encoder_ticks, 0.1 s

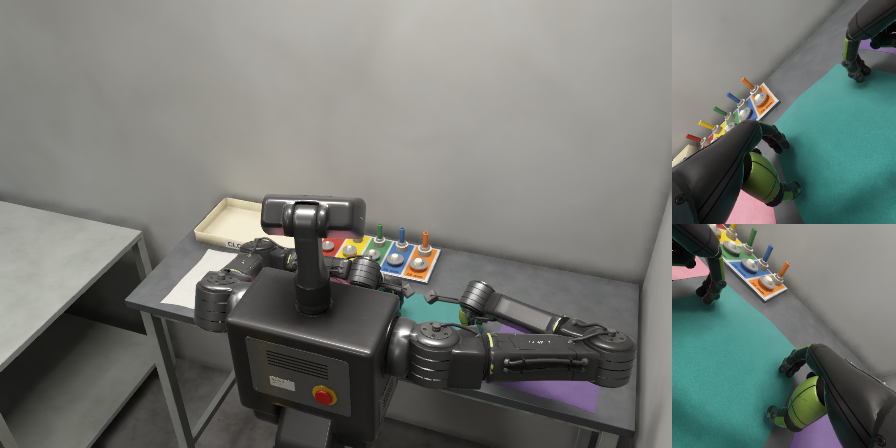R joints 77 71 -93 136 -138 65 -112, 398 -227 29, 0 0 -100, 99 14 0, 50, tips 15 14 124, 23 79 125, 6 79 125, -10 40 66, -22 39 60. L joints 67 16 -82 120 33 -100 84, 398 -29 33, 0 0 -100, -99 15 0, 50, tips 15 -15 125, 24 -79 125, 6 -80 126, -10 -40 66, -21 -39 60. Torso joints 389. Base. Camera -787 -394 1172, 76 32 -57, 36 -93 -5
2927,2851,986,3592,474,2790,775,50,15,14,124,23,79,125,6,79,125,-10,40,66,-22,39,60,2809,2234,1110,3408,2426,913,3005,50,15,-15,125,24,-79,125,6,-80,126,-10,-40,66,-21,-39,60,389,0,0,2048

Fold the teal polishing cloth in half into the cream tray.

2915,2851,982,3589,458,2782,780,50,15,14,124,23,79,125,6,79,125,-10,41,66,-21,39,60,2800,2234,1102,3404,2414,920,3007,50,15,-15,125,24,-79,125,6,-80,126,-10,-40,66,-21,-39,60,389,0,0,2048
